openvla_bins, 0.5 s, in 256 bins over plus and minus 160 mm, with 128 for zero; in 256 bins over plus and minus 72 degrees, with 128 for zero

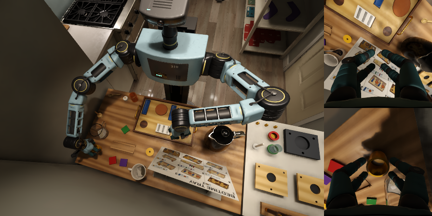R -451 268 997, 9 39 92, -71 -62 33, 50, tips 19 -33 131, 19 33 131, -19 33 131, -19 -33 131. L 88 129 761, 9 39 92, 96 -28 2, 13, tips 19 15 131, 19 -14 131, -19 -14 131, -19 14 131. Base. Camera 1035, -9 -39 -92

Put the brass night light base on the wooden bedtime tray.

129 130 133 128 128 128 89 128 134 128 128 121 128 128 122 128 128 136 128 128 128 128 128 128 128 30 128 128 128 128 128 128 128 128 128 128 128 128 128 128 128
